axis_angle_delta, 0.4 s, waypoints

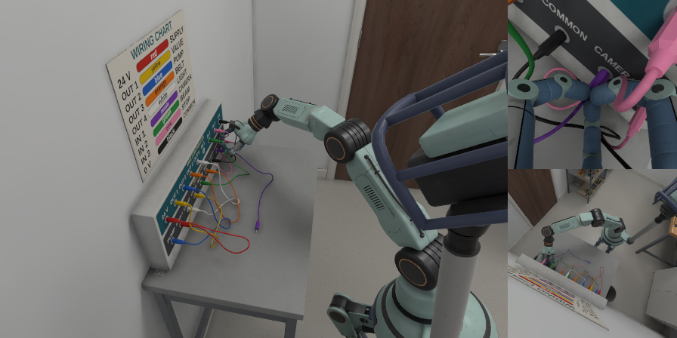R 700 -183 76, 62 45 -65, 54 -84 -7, 3, tips 0 -11 133, 6 3 128, -9 5 133. Base. Camera 131 664 829, 35 -68 -64, -89 -45 -2

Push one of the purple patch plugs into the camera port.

position: -0.4 0.0 -0.2; rotation: -0.23 -0.64 -0.73 0.3; gripper: 0.0; thumb: 0.0 0.7 -0.2; index: 0.3 0.2 0.2; middle: 0.8 -0.4 -0.4
base: 0.1 0.0 0.1
